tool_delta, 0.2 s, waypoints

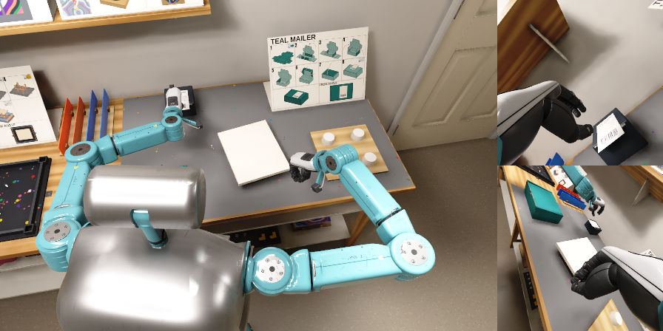R 156 919 599, 0 100 0, -68 0 74, 0, tips 14 42 123, 21 51 125, 4 52 125. L -271 924 957, -12 74 66, 14 67 -73, 27, tips 15 -26 124, 21 -68 125, 4 -68 125. Base. Camera 1887, 0 82 58, 100 0 0

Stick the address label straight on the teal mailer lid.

R500500500500500500501t500502499i500497500m500500500 L499505515500500500501t500500500i500499500 B500500500
